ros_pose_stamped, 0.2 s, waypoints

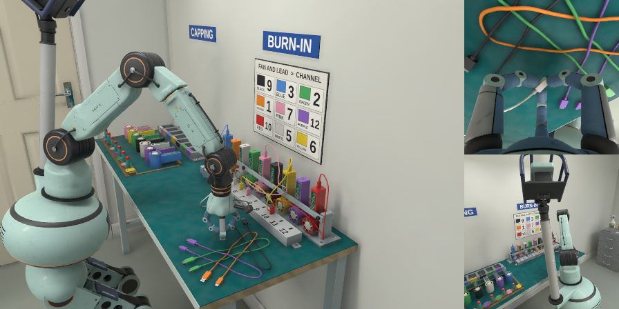R 321 -378 24, 1 3 -100, -100 -8 -1, 14, tips 0 -15 132, 15 9 131, -12 7 132. Base. Camera -139 -1259 683, 46 81 -37, 87 -50 -1
pose: {position: {x: 0.3215, y: -0.3775, z: 0.0239}, orientation: {x: -0.736, y: 0.676, z: 0.007, w: 0.016}}
gripper: {position: 0.0145}
thumb: {thumb_x: 0.0000, thumb_y: -0.0147, thumb_z: 0.1315}
index: {index_x: 0.0153, index_y: 0.0086, index_z: 0.1314}
middle: {middle_x: -0.0115, middle_y: 0.0070, middle_z: 0.1322}
base: {forward: 0.0000, left: 0.0000, turn_left: 0.000}

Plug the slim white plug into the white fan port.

pose: {position: {x: 0.3215, y: -0.3775, z: 0.0369}, orientation: {x: -0.736, y: 0.677, z: 0.007, w: 0.016}}
gripper: {position: 0.0005}
thumb: {thumb_x: 0.0000, thumb_y: -0.0126, thumb_z: 0.1304}
index: {index_x: 0.0132, index_y: 0.0076, index_z: 0.1301}
middle: {middle_x: -0.0092, middle_y: 0.0040, middle_z: 0.1305}
